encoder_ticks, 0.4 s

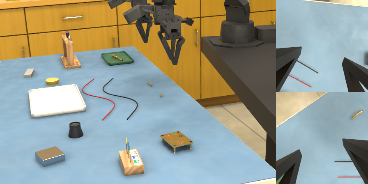R joints 35 24 81 0 75 41, 441 -200 133, 1 1 -100, 10 100 1, 55. L joints 44 25 76 0 82 45, 397 148 152, -3 2 -100, -2 100 2, 55. Camera 538 1284 455, -4 -95 -32, -100 6 -5
2449,2316,2967,2050,2902,2510,55,2543,2327,2907,2051,2983,2557,55

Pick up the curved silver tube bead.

2497,2357,2952,2117,2816,2822,44,2520,2422,2808,2021,2992,2188,44
